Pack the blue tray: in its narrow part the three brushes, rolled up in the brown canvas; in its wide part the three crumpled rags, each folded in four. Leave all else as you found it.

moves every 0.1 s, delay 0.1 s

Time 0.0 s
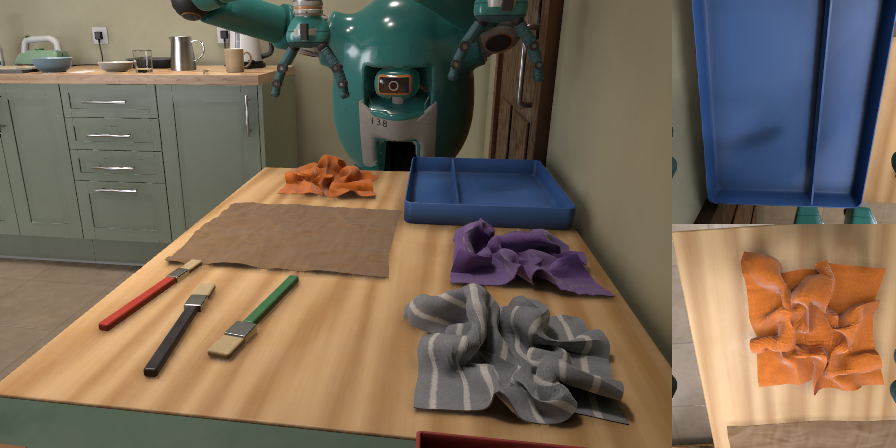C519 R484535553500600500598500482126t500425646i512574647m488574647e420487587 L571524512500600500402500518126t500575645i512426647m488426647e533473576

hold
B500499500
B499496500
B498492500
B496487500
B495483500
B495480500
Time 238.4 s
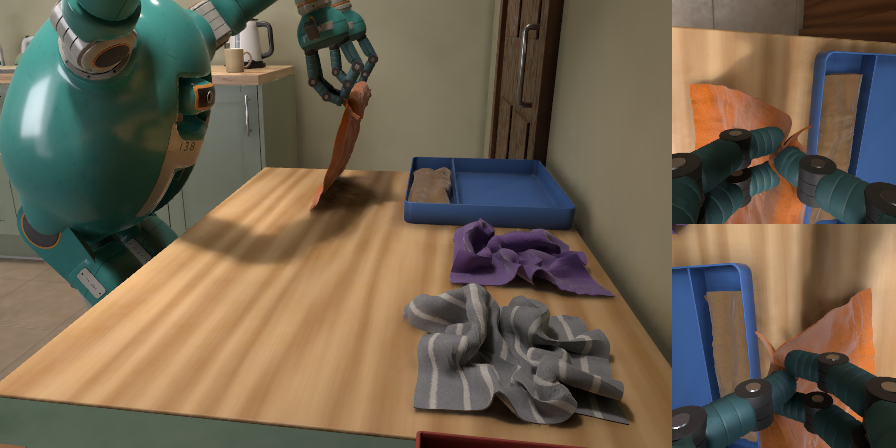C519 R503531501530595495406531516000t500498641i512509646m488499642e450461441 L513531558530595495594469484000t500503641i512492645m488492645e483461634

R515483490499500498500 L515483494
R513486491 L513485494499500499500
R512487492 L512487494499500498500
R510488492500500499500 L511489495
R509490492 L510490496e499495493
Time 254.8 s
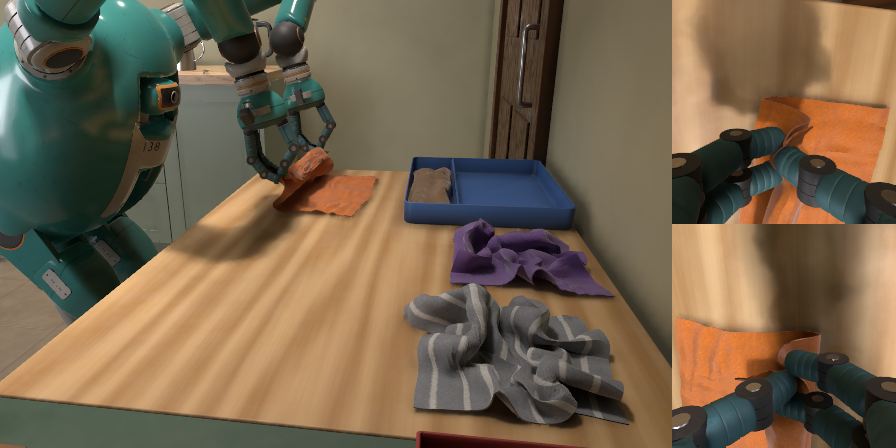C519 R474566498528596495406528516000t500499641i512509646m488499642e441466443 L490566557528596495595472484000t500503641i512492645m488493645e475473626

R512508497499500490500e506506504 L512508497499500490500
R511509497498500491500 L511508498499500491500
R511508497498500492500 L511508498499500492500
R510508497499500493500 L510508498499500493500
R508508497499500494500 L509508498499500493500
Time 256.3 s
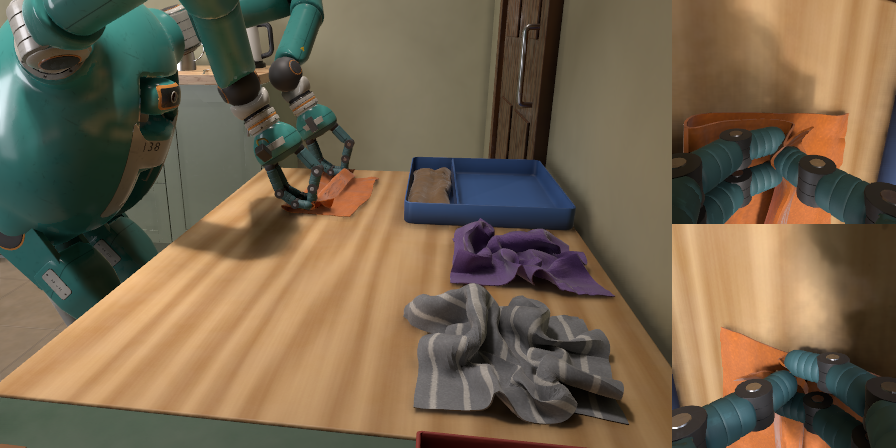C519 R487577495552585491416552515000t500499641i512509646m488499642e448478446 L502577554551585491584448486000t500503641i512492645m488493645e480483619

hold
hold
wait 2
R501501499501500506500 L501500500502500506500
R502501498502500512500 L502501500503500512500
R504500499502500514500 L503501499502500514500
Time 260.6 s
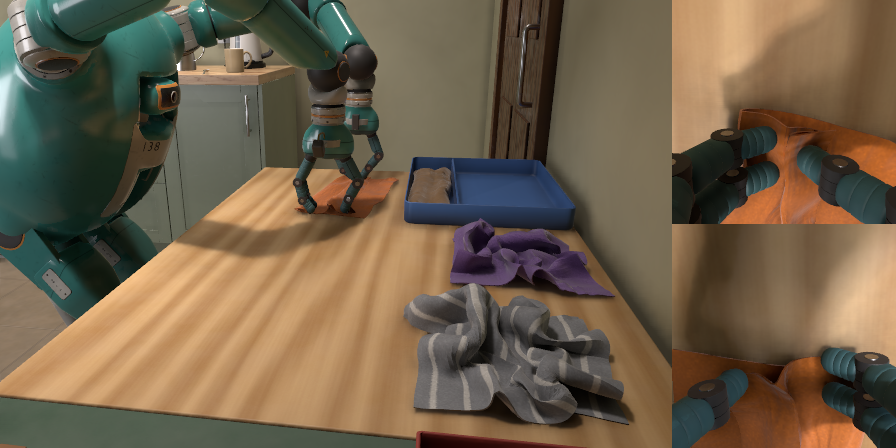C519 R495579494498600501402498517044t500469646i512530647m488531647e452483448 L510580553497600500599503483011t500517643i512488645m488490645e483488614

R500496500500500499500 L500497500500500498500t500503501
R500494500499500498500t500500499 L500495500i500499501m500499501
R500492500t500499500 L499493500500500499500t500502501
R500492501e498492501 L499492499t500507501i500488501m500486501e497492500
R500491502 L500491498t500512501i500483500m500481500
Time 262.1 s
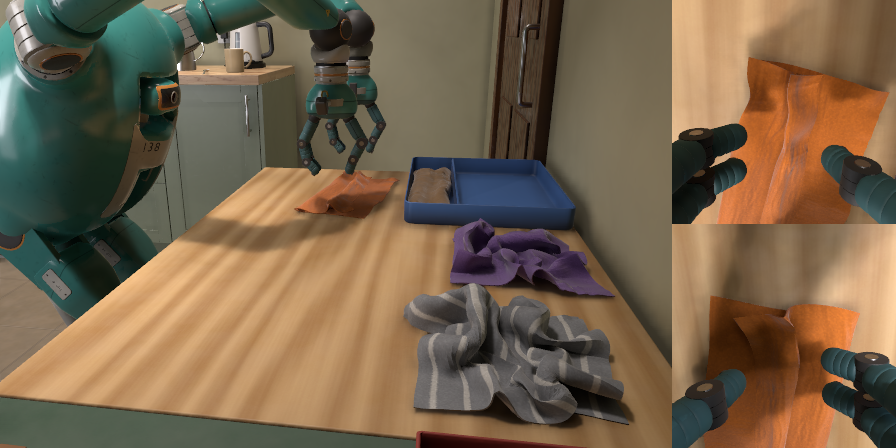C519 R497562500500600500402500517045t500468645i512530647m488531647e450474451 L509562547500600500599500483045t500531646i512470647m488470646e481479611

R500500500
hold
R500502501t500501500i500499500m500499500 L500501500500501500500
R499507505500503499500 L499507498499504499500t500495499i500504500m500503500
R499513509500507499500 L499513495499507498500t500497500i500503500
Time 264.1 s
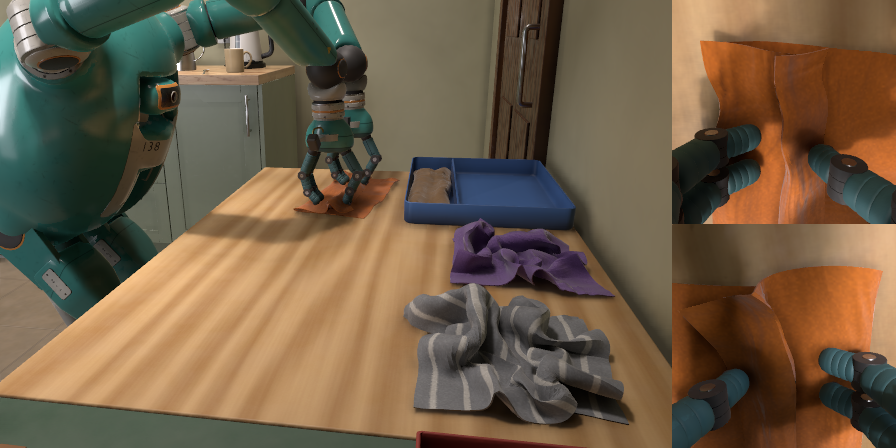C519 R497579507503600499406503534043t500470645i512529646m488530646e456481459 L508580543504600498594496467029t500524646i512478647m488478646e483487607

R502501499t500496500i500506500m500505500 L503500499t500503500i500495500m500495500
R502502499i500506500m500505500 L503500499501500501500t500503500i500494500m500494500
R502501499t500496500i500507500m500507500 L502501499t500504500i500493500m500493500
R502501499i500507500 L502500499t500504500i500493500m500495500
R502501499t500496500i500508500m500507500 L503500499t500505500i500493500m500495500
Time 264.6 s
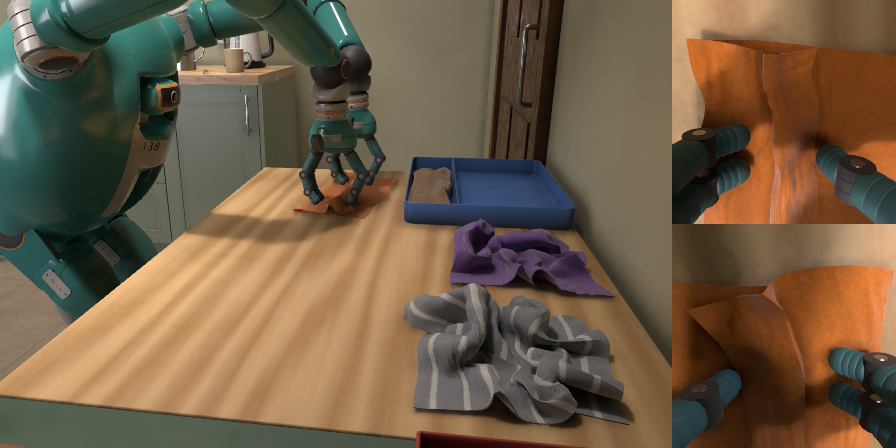C519 R498580506502600499406502533054t500464645i512536646m488536646e457481459 L509580542503600499594497467041t500529645i512471646m488471646e484488606

Ri500506501m500506501 L503501499500500501500m500496501
R502501500t500496501i500507501m500507501 L502500499t500504500m500496500
R502501499 L502500499t500503500i500498500
R502502499t500498500 L502501499m500497500
R501502500500500500500 L502501500i500500501m500499500
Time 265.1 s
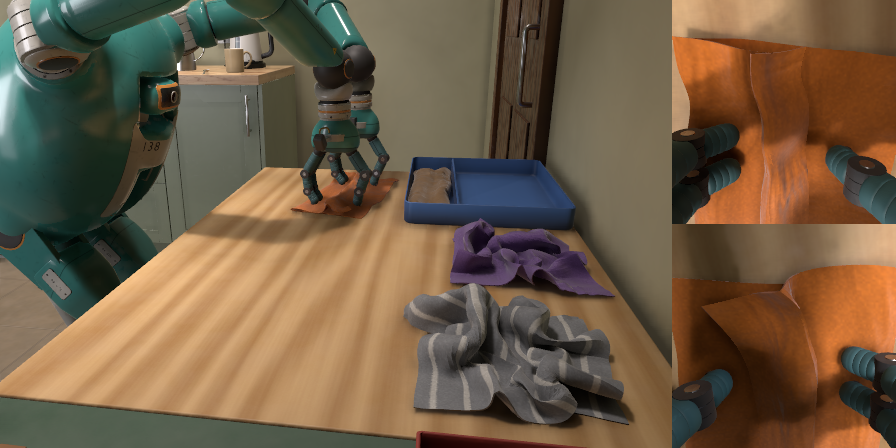C519 R499579506502600499406502534066t500459646i512542647m488542647e457482459 L511580542502600500594498467052t500534645i512465646m488466646e484489605

Ri500501500 L501500500
R500502500500500500500m500501500 Li500502500m500501500
Ri500500501 Li500502500
Ri500499500m500499500
hold
R499501500499500497500t500502500i500496500m500496500 L499500500499500497500t500498500i500502500m500501500
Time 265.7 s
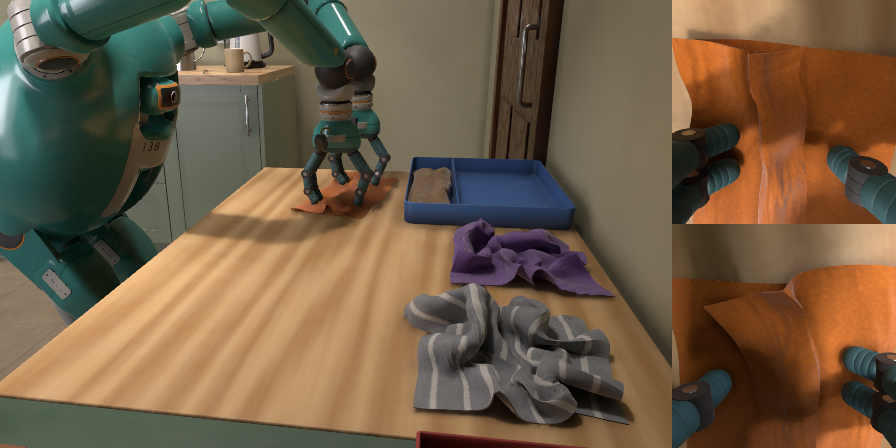C519 R500579506501600500406501534067t500459645i512543647m488543647e457482459 L511580542502600500594498467052t500535645i512466647m488466646e484489605

R497500501498500493500t500504500i500497500m500497500 L498499501497500492500t500492499i500506499m500505500
R497499501497500491500t500513498i500490499m500491499 L497499502496500488500t500499500i500501500m500501500
R497499501496500491500t500502500i500495500m500495500 L497499502496500488500t500490498i500508499m500508499e496485507
R497500501497500492500t500501500i500495500m500495500 L496500501497500491500t500499500i500503500m500503500
Rt500504500i500497500m500497500e498490505 L497500501498500495500t500495499i500504500m500504500
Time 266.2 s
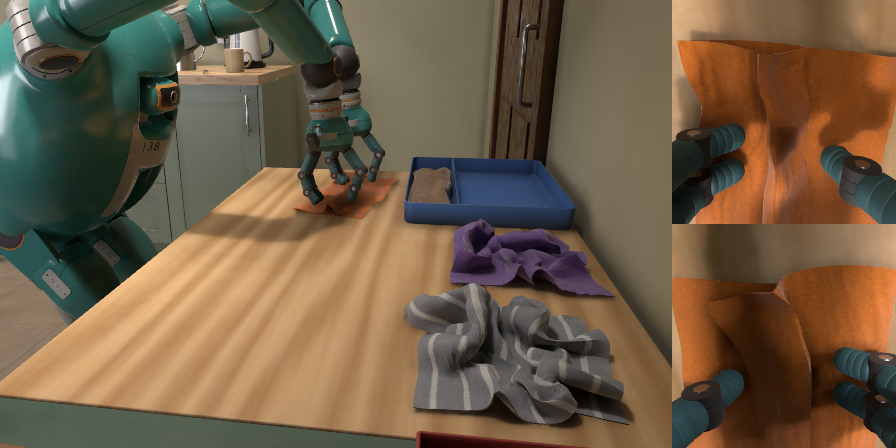C519 R498579506511599496406512533052t500467645i512536646m488537646e456478459 L510579542516599495593483467043t500530645i512470646m488469646e483485608

R498501500499500498500t500513498i500492500m500492500 L498500501t500488497i500510498m500509498
R498502501499500498500t500501500i500499500m500499500 L498501501499500498500t500499500i500501500m500500501
R498501501t500507499i500492500m500492500 L498501501499500498500t500492499i500507499m500506499
R497501501t500496501i500498501m500498501 L497500501499500498500t500504503i500499502m500500502
R497502501500500499500t500498501i500500501m500500501 L497500501499500498500t500503502i500499501m500500501
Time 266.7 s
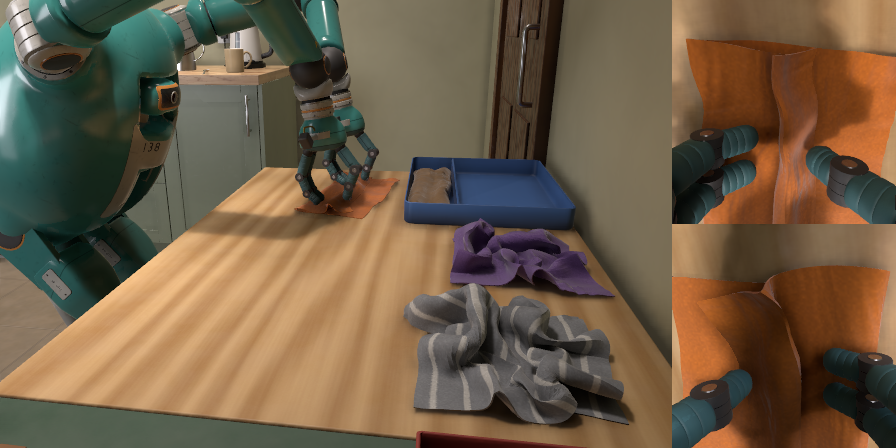C519 R497578507516599494407517533041t500472644i512530646m488531646e455475461 L508579543522597492592477467028t500521644i512477645m488476645e482483610

R498501501499500498500t500503500i500498500m500498500 L498500501499500497500t500496500i500503500m500504500
R498501501499500498500t500502501i500498501m500498501 L498501501499500497500t500498500i500502500m500502500
R497502501t500507498i500495499m500495499 L497501501499500497500t500494498i500504499m500504499
R498502501501500501500t500512496i500490498m500490498 L499501501500500501500t500488496i500509498m500509498
R500502500502500505500t500501500i500499500m500499500 L501502500503500507500t500500501i500500501m500500501
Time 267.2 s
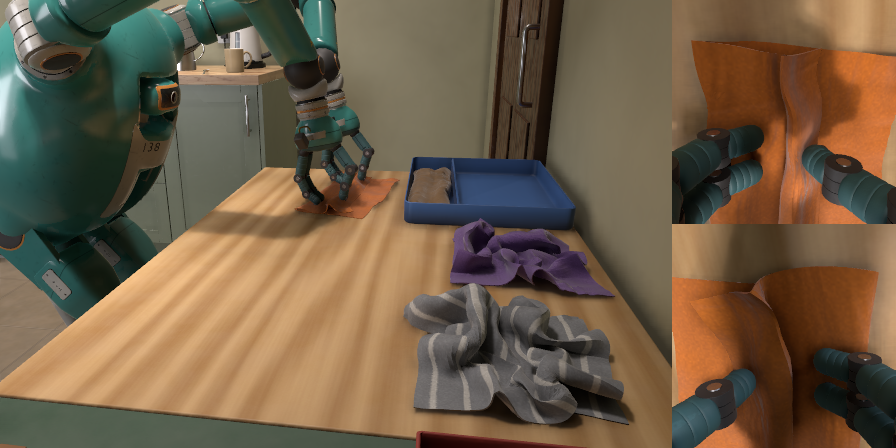C519 R496579507518598493408520533033t500475645i512525646m488525646e455474462 L507579543527596490590472468022t500519645i512480646m488480646e482482611

R502502499503500508500t500495502i500503501m500502501 L502502499505500512500t500497500i500503500m500503500
R502502499503500509500 L501502499505500513500t500492497i500507498m500507498
R501503500503500509500m500503501 L501503499505500514500t500492497i500507498m500506498
R501503500503500510500i500503501m500503501 L502503499505500514500t500497500i500503500m500503500
R501503499503500508500t500498500i500506501m500506501 L502502499503500511500t500502502i500499501m500499501e503510489
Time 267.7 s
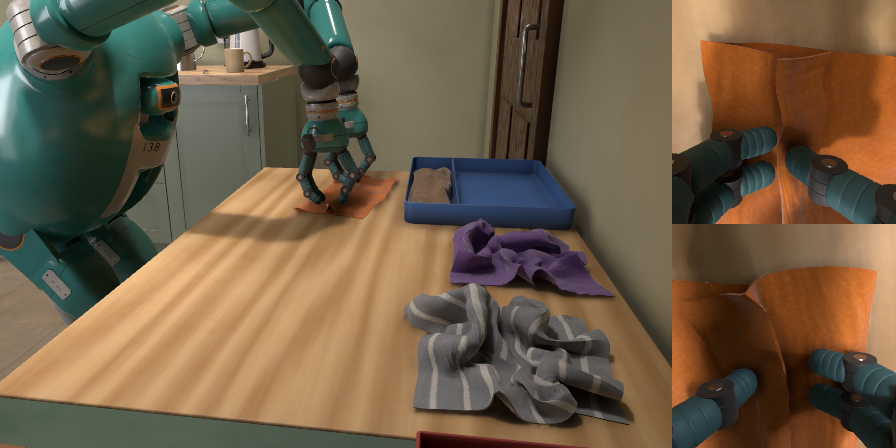C519 R496580507505600498406506533031t500475645i512523646m488522646e456479459 L507580543507600498594492467003t500508641i512489644m488488644e483486608

R502502499t500498500i500506502m500507502 L502501499t500506502i500496501m500496501
R502502499t500495501i500508502m500509502 L502500499t500513503i500491502m500491502
R502502499t500494500i500508501m500508501 L503501499t500515503i500490502m500490502
R502502499t500492501i500510501m500510501 Lt500515502i500491501m500491501
R502503499t500493500m500509500 L503502499t500514502i500493500m500493500
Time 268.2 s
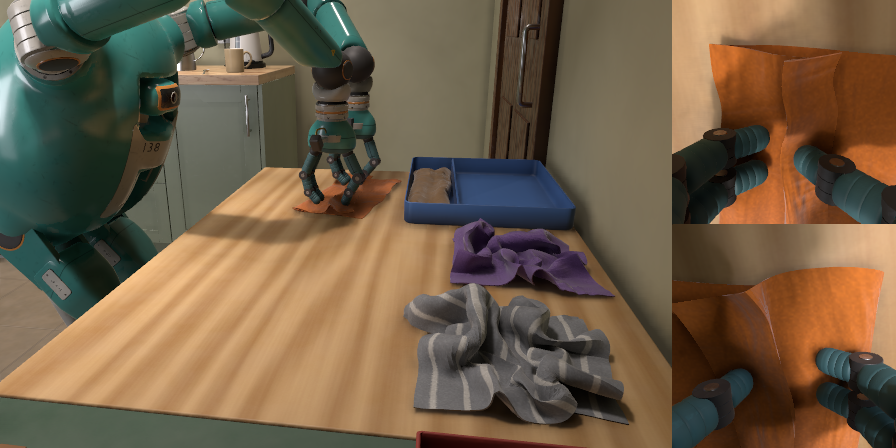C519 R497580507498600501406498533039t500472645i512528647m488528647e457482458 L508580543498600500594502466018t500516644i512482646m488482646e484489605

R502503499t500492500i500510500m500510500 L503502499t500514502i500492501m500492501
R502503499t500493500 L503502499t500512502i500493501
R502502499t500492500i500510500m500508500 L503502500t500513501i500494500m500495500
R502502499i500508500 L503502500t500511501i500497500
R502502499t500492500i500509500m500507500 L504502500t500512501i500497500m500496500
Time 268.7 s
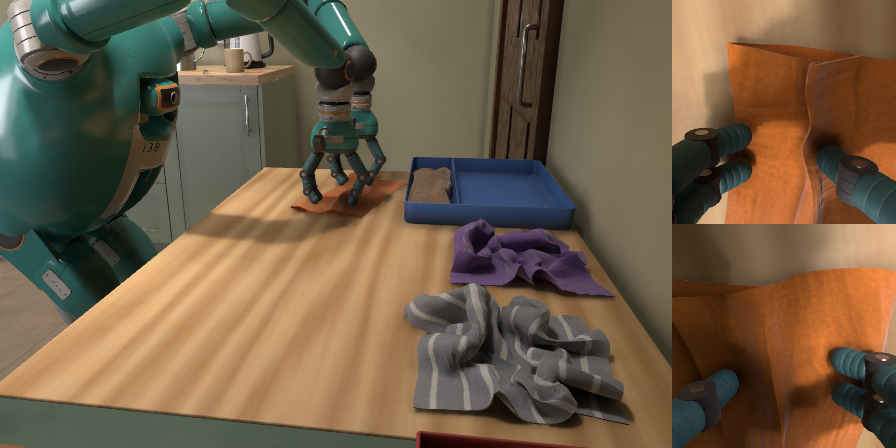C519 R498580506498600501406498533057t500463645i512537646m488538647e457483458 L509580542498600500594502466041t500530645i512472647m488472647e484489604

R502502499499500499500t500494500i500506500 L504502499i500498500
R502502499t500503500i500499500m500499500
Rt500514499i500490500m500490500 Lt500505501
Rt500525496i500481498m500481498 Lt500503501
Rt500528492i500476496m500477496 Lt500502501
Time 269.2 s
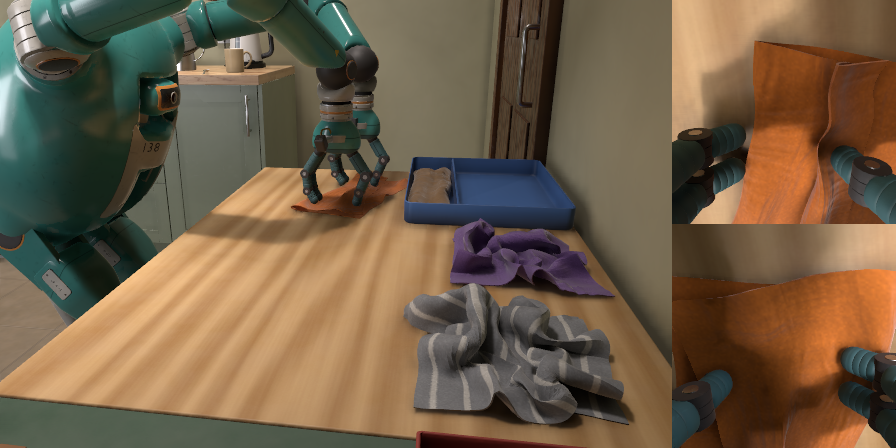C519 R499580506499600501406499534060t500463645i512540646m488539646e457483459 L510580542498600500594502466051t500537645i512469647m488469647e484490604

Rt500519495m500482497 L502503501t500501501
Rt500507500i500490499m500491499 Lt500500501
Rt500498503i500497501m500497501 Lt500500501
Rt500496504i500500502m500500502 Lt500500501
Lt500499500
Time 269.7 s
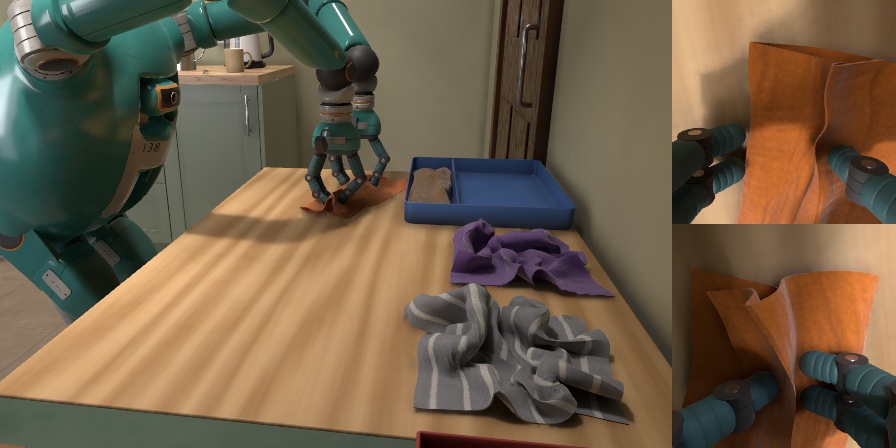C519 R499580506499600500406499534013t500487641i512517644m488517644e457483459 L510580542498600500594501466050t500536646i512469647m488469647e484490604

Rt500498502 Lt500499500
Ri500501501m500501501 Lt500498500
Rt500498501 Lt500498500
R500500500i500502501m500502501 L499502502
R500496500t500493501i500506501m500506501 L499499501
R500492500i500505501m500505501 L499496501i500499500
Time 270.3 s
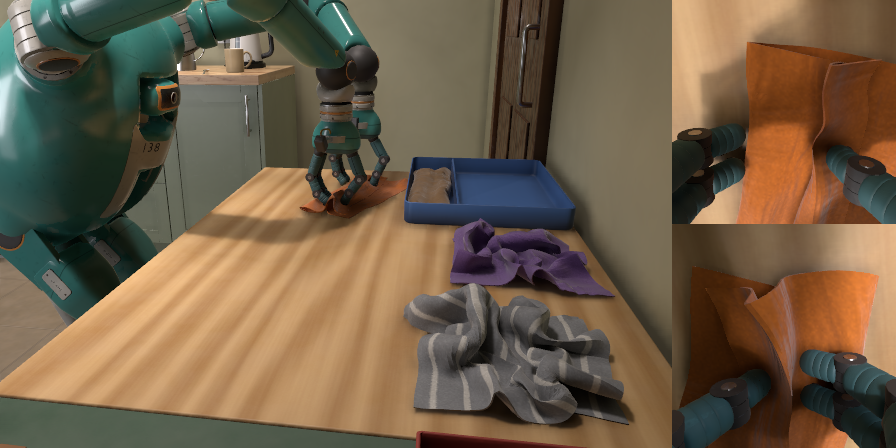C519 R499580506499600500406499533018t500483644i512518645m488518646e457483459 L510580542498600500594502466048t500534646i512469647m488469647e484489604

R500489500t500485501i500514501m500514501e497492499 L499493500
R500488500t500494501i500505501m500505501e497491500 L499491500t500498500i500501500m500501500
R501488500t500489500i500511500m500511500e497491500 L499489501500500499500
R501488500t500496500i500504500m500504500 L498489502i500501500
R504487499t500489500i500511500m500511500 L498488502500500498500t500493498i500505499m500505499
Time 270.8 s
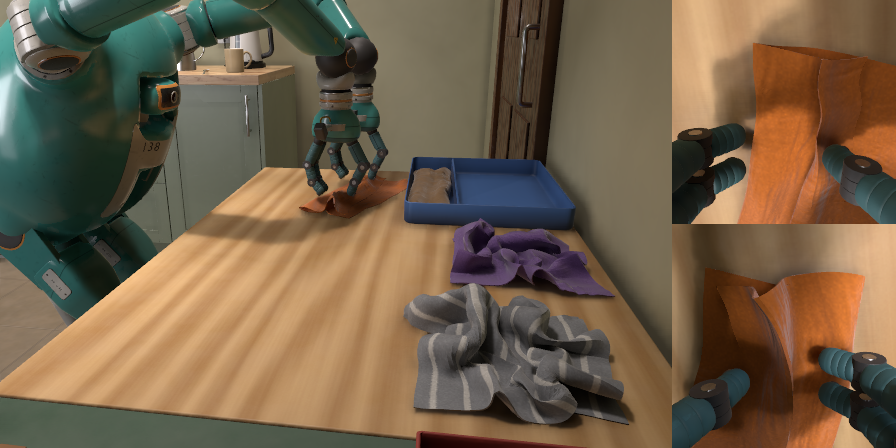C519 R499574506499600500406499534045t500469645i512531647m488530647e456479458 L510575542499600500594501466046t500532646i512469647m488469647e483487605

R504488498t500496500i500504500m500504500 L497489503500500498500t500496500i500504500m500504500
R506487497t500492500i500508500m500508500 L497486504499500497500t500493498i500505499m500505499
R508487497t500496500i500504500m500504500 L496485505499500497500t500487497i500510498m500510498
R509487496t500493500i500507500m500507500 L496484505499500497500t500497500i500502500m500502500
R510486495500500499500t500496500i500504500m500504500 L496484506500500496500t500493499i500506499m500506499e494484508
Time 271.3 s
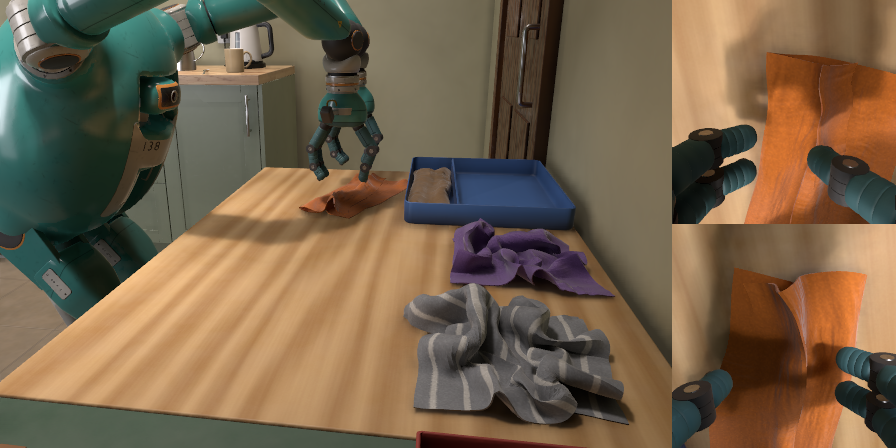C519 R502567505499600500406499533063t500459646i512540647m488539647e455477457 L508568544504600499594496467026t500520643i512478645m488478645e482482609

R511486495t500495500i500505500m500505500 L496483507500500496500t500501501i500500501m500500501e493483510
R510487496 L495483506499500496500t500504501i500499501m500499501e493485511
R506492498 L497490504
hold
hold
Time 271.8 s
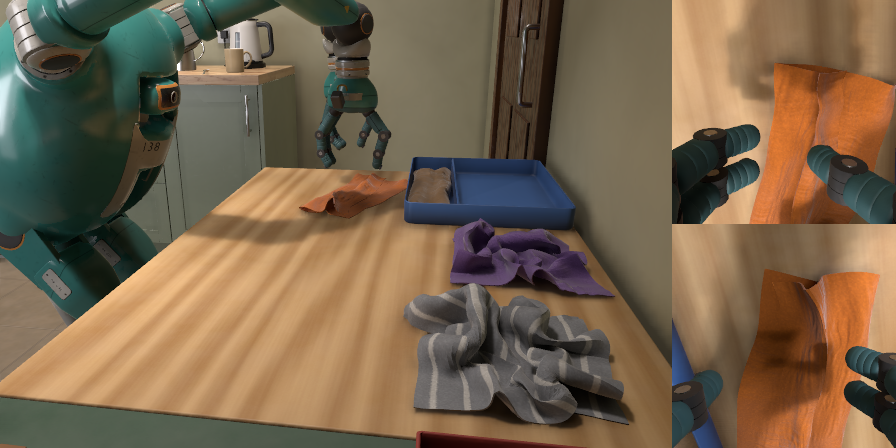C519 R506561503500600501406500533074t500454646i512545647m488545647e454476457 L506561547510600498594490467029t500523645i512477646m488477646e479474614

hold
R500500500
R502500500499500499500t500497500i500503500m500503500 L498501500t500504500i500496500m500496500
R510500502498502497500 L493503498501501501500
R517500504497503495500t500495500i500505500m500505500e505499513 L489506496501503503500t500505500i500495500m500495500
R520501504497503494500i500504500m500504500e505498515 L487507495501504504500t500504500i500496500m500496500
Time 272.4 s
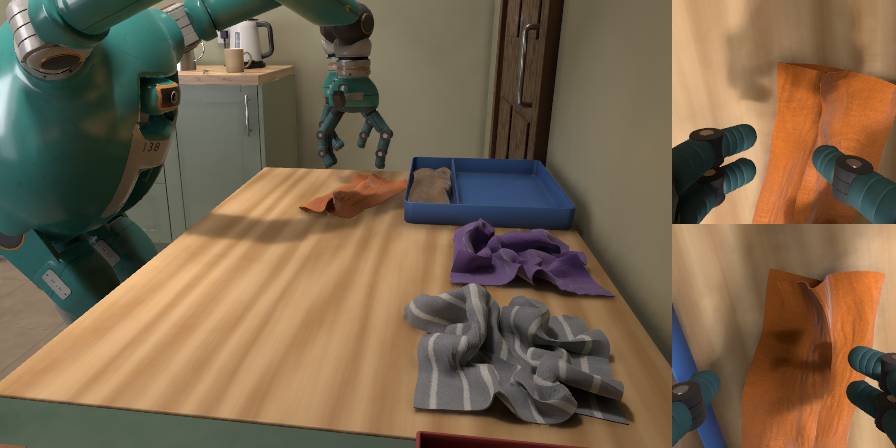C519 R508561503502600499406502535078t500452646i512547647m488547647e455476458 L505561547509600499594491466035t500527645i512475647m488475647e479475613

R520501505498503493500t500496500i500504500m500504500 L487507495501504503500t500505500i500495500m500495500
R518501504498503493500t500496500i500504500m500504500 L487507495501503503500t500505500i500495500m500495500
R517501504497503494500t500496500i500504500m500504500 L487507495501503503500t500505500i500495500m500495500
R516501505497503494500t500495500i500505500m500505500 L488507495501503503500t500505500i500494500m500494500
R515501505498503494500 L489507496501503503500t500504500
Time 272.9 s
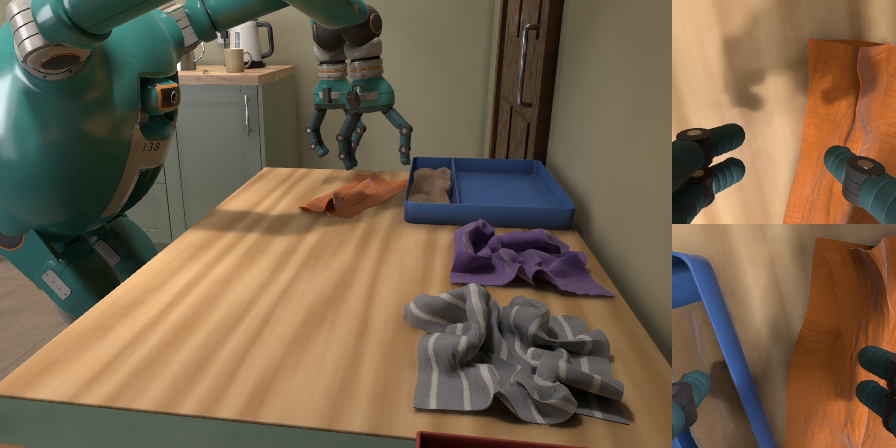C519 R519561505513599494409514539090t500446646i512553647m488553647e457476465 L498565544503600500592497460049t500534645i512468647m488468647e480477610

R514501505498503495500t500495500i500505500m500505500 L490506496500503503500t500506500i500494500m500494500
R513502505498502495500 L491506496500503502500
R511502505498502495500t500495500i500505500m500505500 L492506496501502502500t500506500i500494500m500494500
R510502505498502496500 L493505497501502502500
R510502505498502496500t500495500i500506500m500506500e502499513 L494505497500502502500t500506500i500493500m500493500
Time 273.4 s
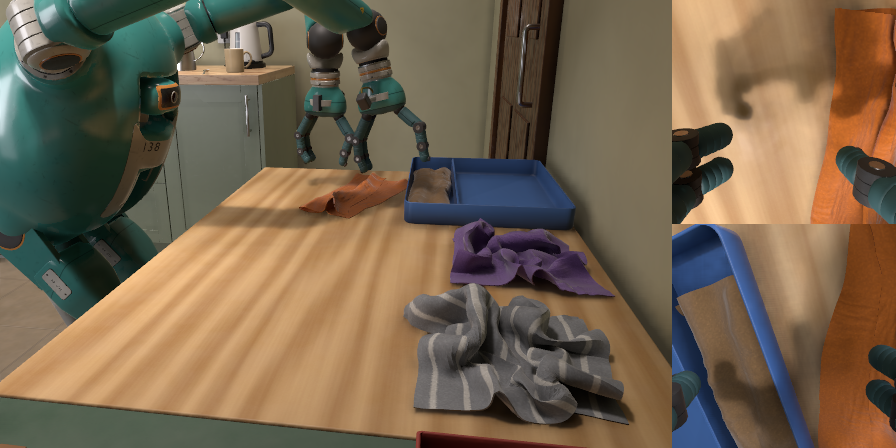C519 R526562507522597489413525543103t500439646i512559647m488559647e459478471 L493569542498600502589502455064t500541645i512460647m488460647e481479608

R509502505499502497500i500504500 L495506497500502501500i500496500m500496500
R508501506499502497500t500495500i500506500m500506500 L496505498500501501500t500507500i500493500m500493500
R506503506499501497500 L496505498500501501500t500504500i500496500m500496500e500500496
R505503506t500495500i500505500m500505500 L497505498t500507500i500493500m500493500
R504502506499501499500t500496500 L498504499t500504500i500496500m500496500
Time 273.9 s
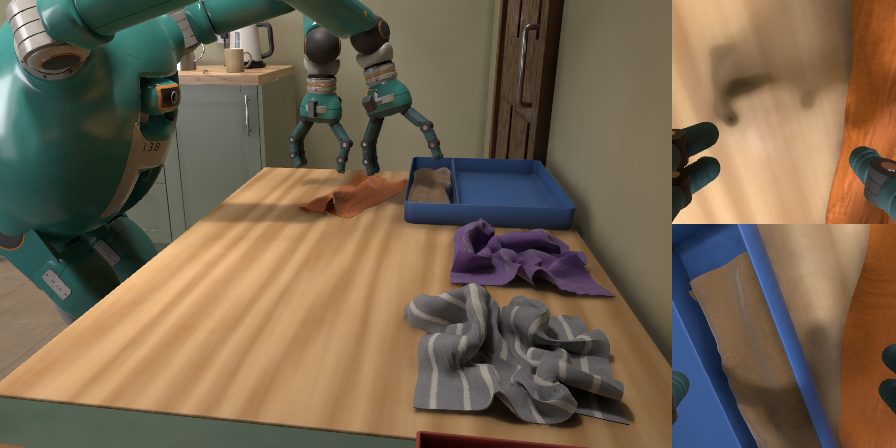C519 R531563510527595485416531545118t500432646i512567647m488567647e461479477 L490571540496600502588504453080t500549645i512452647m488452647e481480606

R503502506499501499500t500495500i500504500m500504500 L500504499t500506500i500494500m500494500
R502503506 L501504499t500503500i500497500m500497500
R501503506 L502504499t500504501i500495500m500495500
R499504507 L502503499
R497505508 L502503499t500504500i500495500m500495500
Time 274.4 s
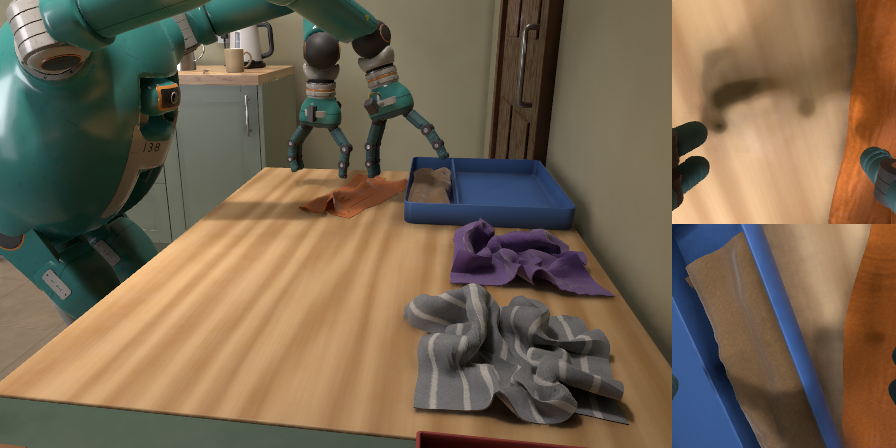C519 R532564513528595484417532546126t500426646i512573647m488573647e462480481 L490574540496600502588505452093t500556645i512446647m488446647e482481605

R496506508 L502503499t500503500
R496507508 L502503499t500504500i500496500m500496500
R496507507 L502503499t500504500i500496500m500496500
R496507505 L501504500t500504500m500496500
R497506503 L501505500
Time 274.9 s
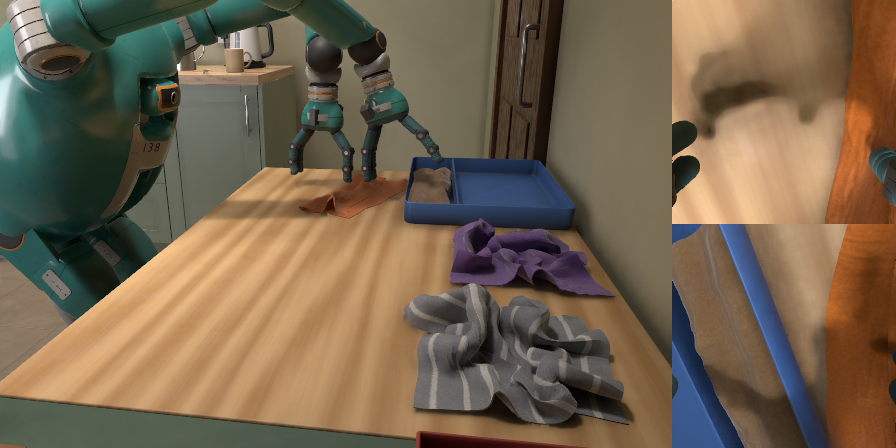C519 R531568518528595484417532546126t500426646i512573647m488573647e462482483 L491575539496600502588505452105t500562646i512439647m488439647e482483604

R499506501 L500505500
R500507500 L500505500
R500507500 L500505500
R500507500 L500505500
R500507500e501502503 L500506500
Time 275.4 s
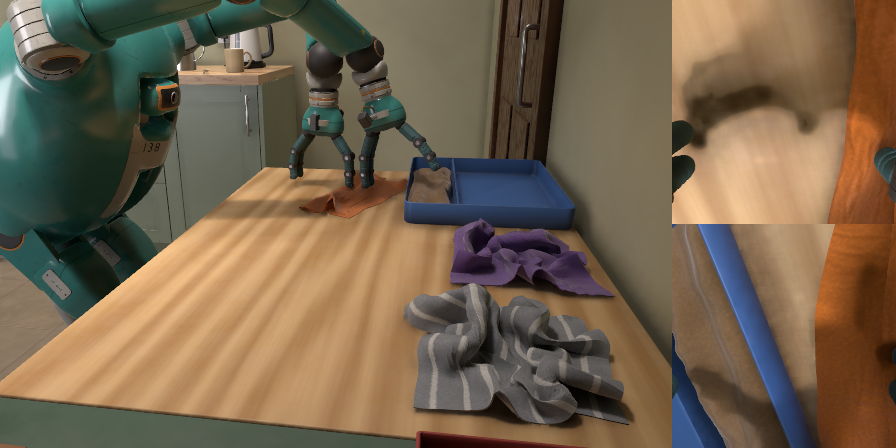C519 R530571518528595484417532545126t500426646i512573647m488573647e463484484 L491578539496600502588505452110t500564646i512438647m488437647e483485604

R500507500e500500504 L500506500
R500504501e500500503
R500504500e500503499
L500502500501500501500
R501501499
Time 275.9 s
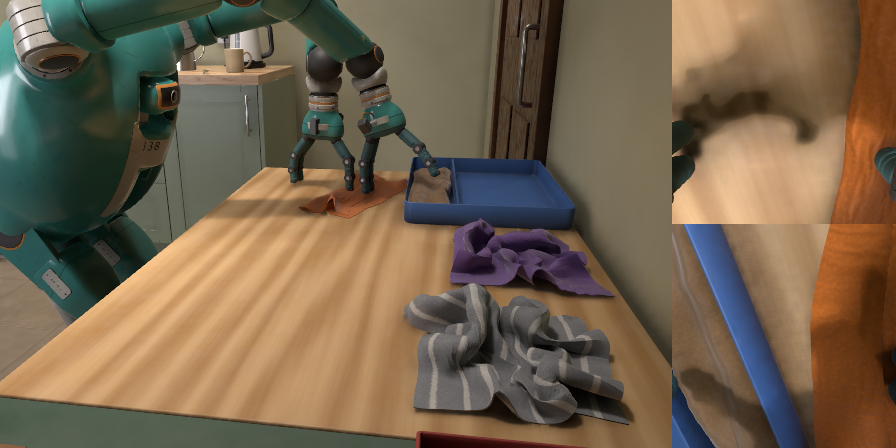C519 R530574518528595484417532546126t500426646i512573647m488573647e463485485 L491580539496600502588504452110t500565646i512438647m488437647e483485603

R502501499 Lt500499500
R504501498m500500499
R505501498
R505501497 Lt500499500
R506501497
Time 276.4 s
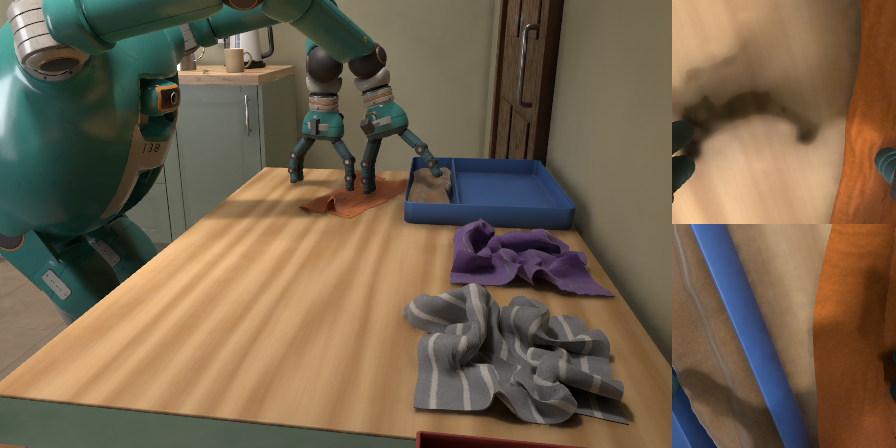C519 R531574518528595484417532546126t500426646i512574647m488573646e463486484 L491580539496600502588504453110t500565645i512438647m488437647e483486603

R507501496i500499500
R508501496
R508501496i500498501m500499501
R508500496i500497501
R508500496
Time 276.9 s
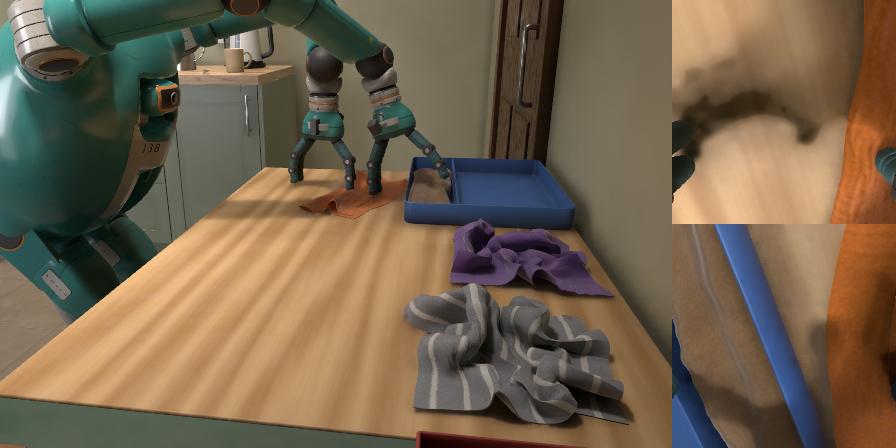C519 R534574516528595484417532546126t500426646i512575646m488574646e464488484 L491580539496600502588504453110t500565645i512438647m488437647e483486603

Ri500496501
R502501499i500497501 Lt500498501
Rm500498501
hold
hold
R503501498
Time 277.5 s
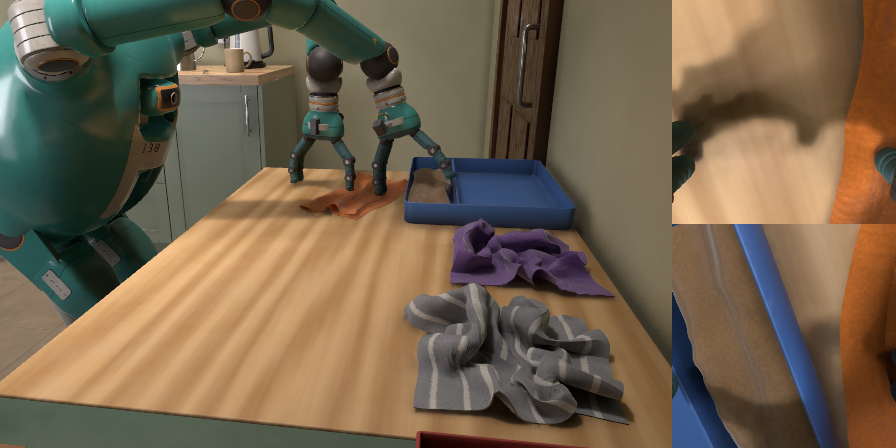C519 R536574515528595484417532546126t500426646i512572646m488574646e464489484 L491580539496600502588504453110t500564645i512438647m488437647e483486603

R505501497
R505501497i500499501
R505501498m500497501
R505501497
R505501497 Lt500498500
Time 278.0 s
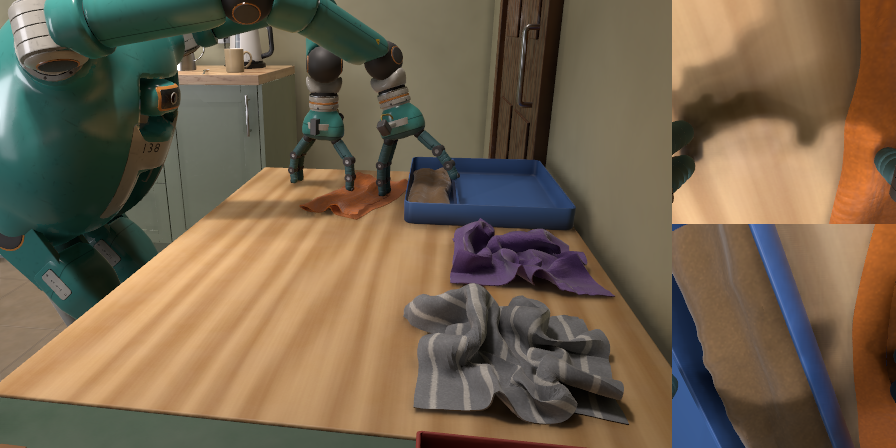C519 R538574514528595485417532546126t500426646i512574647m488573647e465491485 L491580539496600502588504453110t500564646i512438647m488437647e483486603

R506501497
R506501498
R506501498i500497501
R506501498 Lt500497501
R506501498
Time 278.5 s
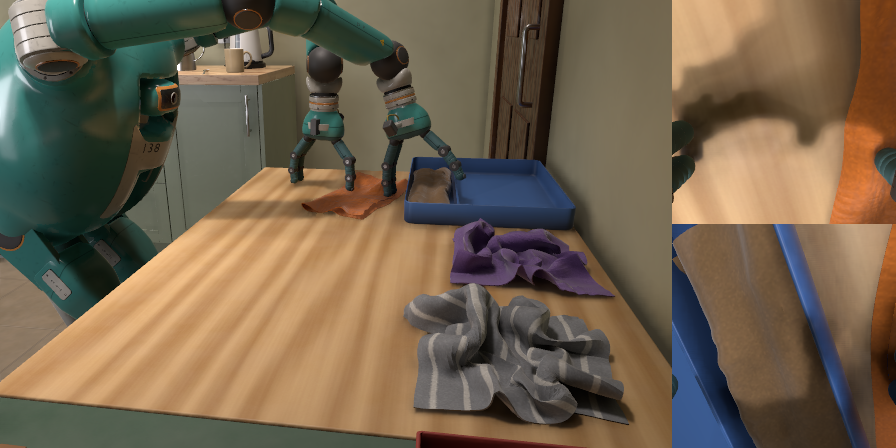C519 R541574512528595484417532546126t500426646i512574647m488573647e465493485 L491580539496600502588504453110t500564645i512438647m488437647e483486603

R505501497
R503501498500500499500
Ri500496501
hold
Rm500499500
R502500499i500496501 L499501501
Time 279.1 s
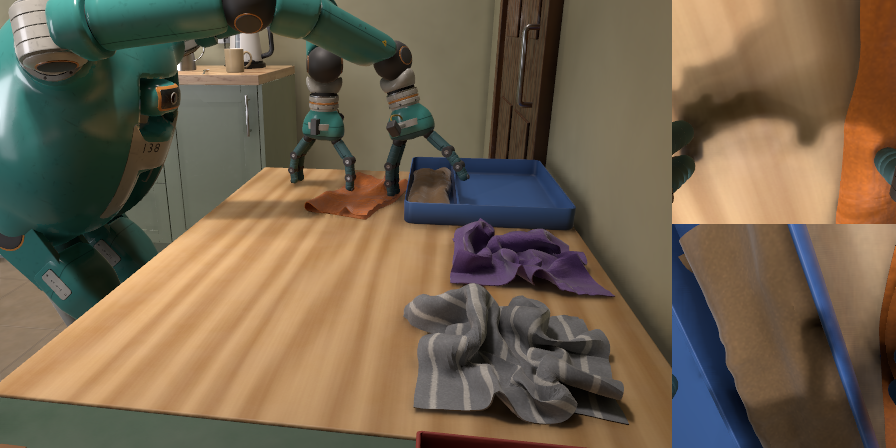C519 R542574512528595485417532546126t500426646i512573646m488573647e465494485 L491580539496600502588504453110t500564645i512438647m488437647e483486603

R501497499i500497501 L499498501
R501494500 L499494501
R501491500i500500501e499492502 L500492500e499494500
R500490501i500502500m500501500 L500491500t500501500e498492500
R499490501i500502499 L500490501t500502500
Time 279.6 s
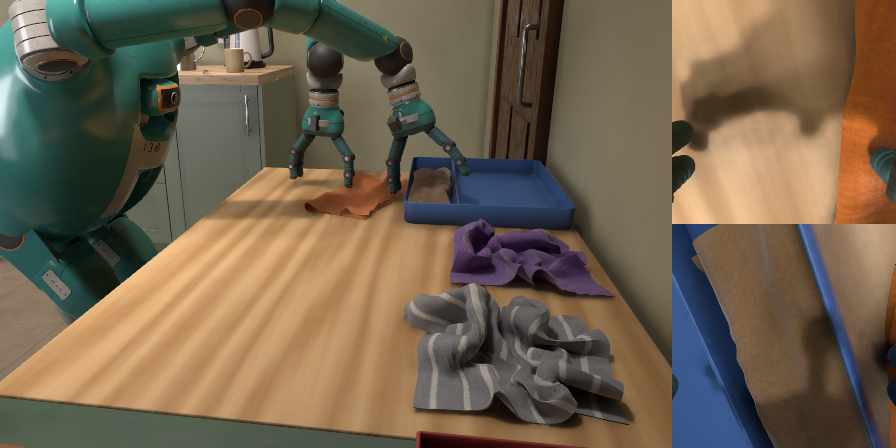C519 R543571511528595485417532546126t500426646i512571647m488572647e465492485 L491577539495600503588505452107t500562646i512438647m488437647e483485603

R498491502 L501490502
R498489503 L502490504
R497488506i500501500 L503490507
R496488508 L505490510
R496488509 L506490511
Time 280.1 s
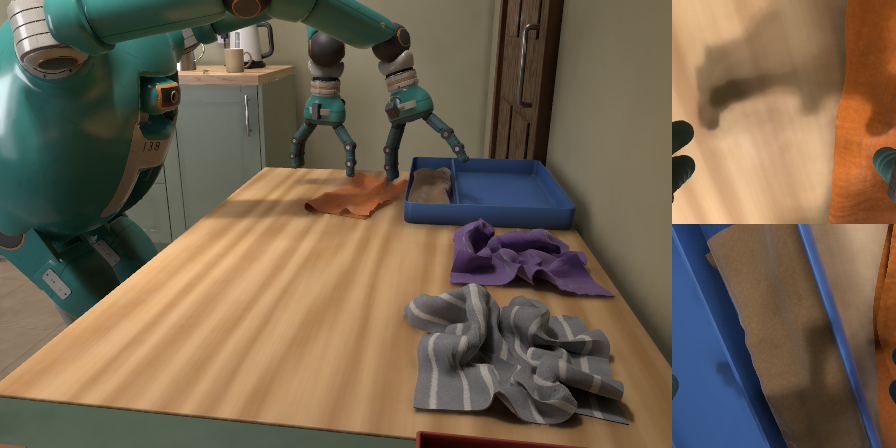C519 R541565513529595485417532545126t500426646i512573647m488573647e464488486 L492572542495600503588505452109t500564646i512438647m488437647e482481606

R495487510 L507489513
R493487511 L507489515
R492487513 L508489516e496493514
R492485514 L509488518e495492516
R492485515 L509488519e495494517
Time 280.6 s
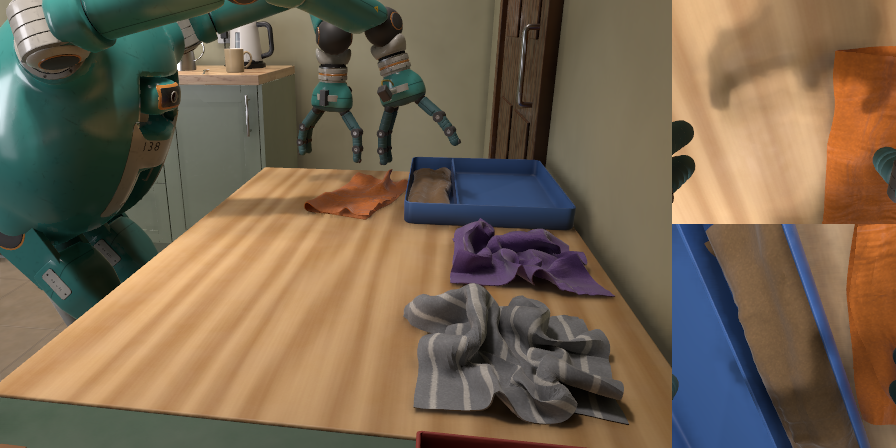C519 R538558519529595485417533545126t500426646i512573647m488573647e463483487 L496566549495600503588505452109t500564646i512438647m488437647e480478613

R492485515 L509489520e495496518
R494492510 L506494513e497498511
hold
hold
hold
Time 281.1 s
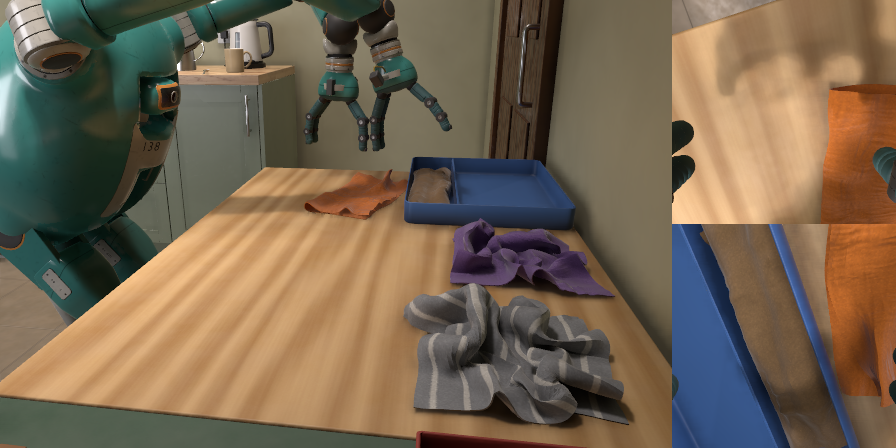C519 R535553524529595485417532545126t500426646i512573647m488573647e462479489 L499562556495600503588505452109t500564646i512438647m488437647e478476620

L500500500
hold
R503502501500499500500 L500502499
R509506503500497500500 L499507496500499500500
R512509506500495500500 L499511495
R513509506500494500500 L499511495500499500500
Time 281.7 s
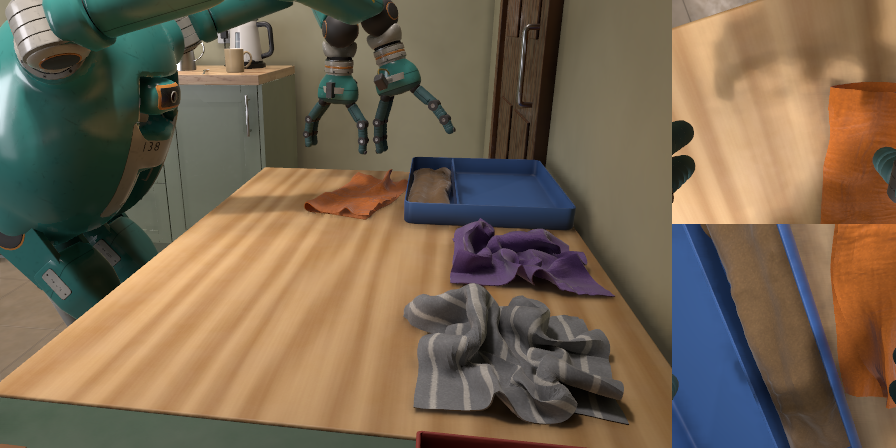C519 R538555525529595485416532543126t500426646i512573647m488573647e462481491 L499564555495600503588505453109t500564646i512438647m488437647e479477619

R512509506500494500500 L499511495500498500500
R511509505500495500500 L498511496
R510509505500496499500 L498510496500499500500
R509509504500496499500 L499509496
R508508504500496500500 L499509497499499500500
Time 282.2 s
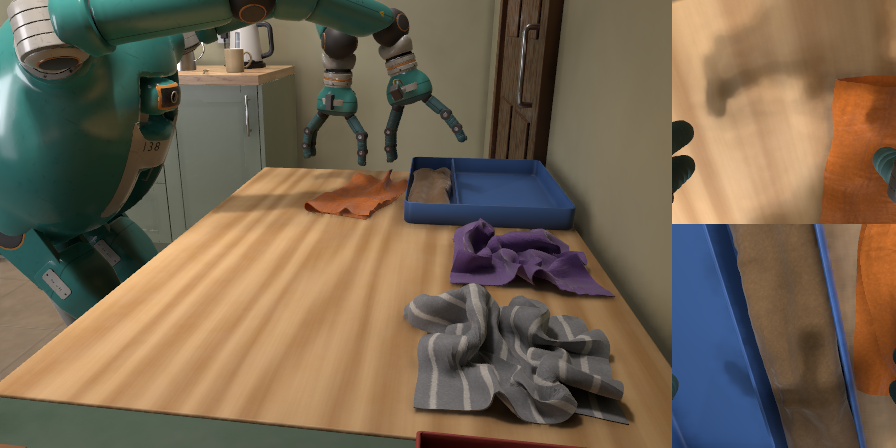C519 R544560528530595488412532535126t500426646i512573647m488573647e464490496 L498570552495600503589506455109t500564646i512438647m488437647e480480616

R507509503500497500500 L499509497e501501495
R505509503500498500500 L499509498500499500500e501501495
R504509502500498500500 L499507497
R504508502 L500508499
R503509502500499499500 L500508499
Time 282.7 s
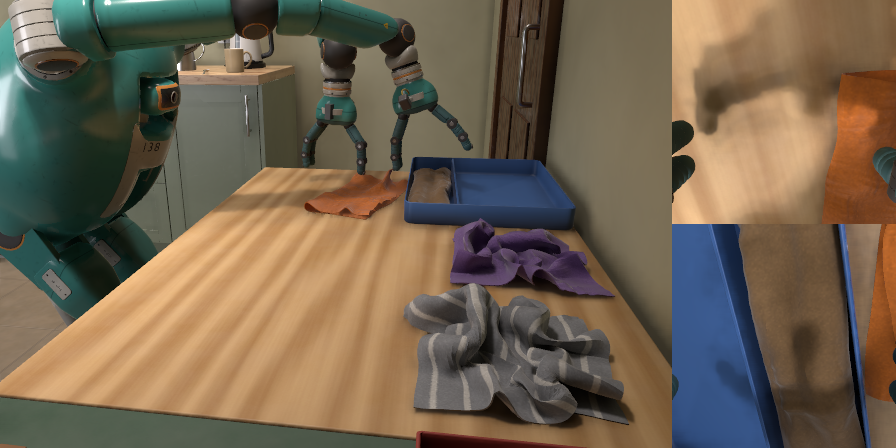C519 R547565529530595490410532531126t500426646i512573647m488573647e465497500 L498574551495600502590505456109t500564646i512438647m488437647e481482614

R501509501 L500507500
R500510500 L500506500
R500510500 L500506500
R500510501 L500507500
R499508501 L500506500
